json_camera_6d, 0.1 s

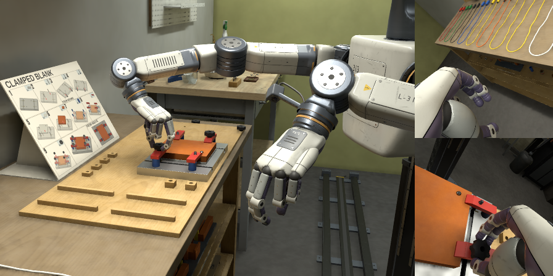R -136 18 1348, 0 96 28, 88 14 -46, 26, tips 15 27 124, 24 68 125, 6 67 125, -10 41 57, -21 40 52. L 103 116 767, -7 96 28, 73 -14 67, 32, tips 15 -23 124, 23 -70 126, 6 -70 125, -10 -40 66, -22 -39 59. Base. Camera 494, 3 -96 -29
{"right": {"position": [-0.136, 0.018, 1.348], "rotation": [0.479, -0.244, 0.843, 0.878, 0.137, -0.459], "gripper": 0.026, "thumb": [0.015, 0.027, 0.124], "index": [0.024, 0.068, 0.125], "middle": [0.006, 0.067, 0.125], "ring": [-0.010, 0.041, 0.057], "little": [-0.021, 0.040, 0.052]}, "left": {"position": [0.103, 0.116, 0.767], "rotation": [-0.684, -0.245, 0.687, 0.727, -0.144, 0.671], "gripper": 0.032, "thumb": [0.015, -0.023, 0.124], "index": [0.023, -0.070, 0.126], "middle": [0.006, -0.070, 0.125], "ring": [-0.010, -0.040, 0.066], "little": [-0.022, -0.039, 0.059]}, "base": [0.000, 0.000, 0.000]}

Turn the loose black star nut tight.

{"right": {"position": [-0.134, 0.018, 1.350], "rotation": [0.839, -0.136, 0.527, 0.544, 0.219, -0.810], "gripper": 0.010, "thumb": [0.018, 0.055, 0.113], "index": [0.022, 0.053, 0.121], "middle": [0.006, 0.053, 0.119], "ring": [-0.011, 0.042, 0.056], "little": [-0.021, 0.041, 0.051]}, "left": {"position": [0.103, 0.115, 0.769], "rotation": [-0.684, -0.243, 0.688, 0.727, -0.143, 0.672], "gripper": 0.032, "thumb": [0.015, -0.023, 0.124], "index": [0.023, -0.070, 0.126], "middle": [0.006, -0.070, 0.125], "ring": [-0.010, -0.040, 0.066], "little": [-0.021, -0.040, 0.059]}, "base": [0.000, 0.000, 0.000]}
